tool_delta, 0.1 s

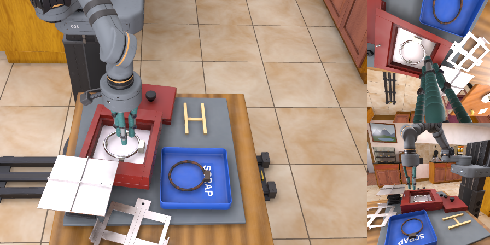R -119 881 771, 0 100 0, 86 0 -51, 23. Base. Camera 1895, 3 73 68, 100 -5 0

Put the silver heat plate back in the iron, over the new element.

R477501495500499519501 B500500500
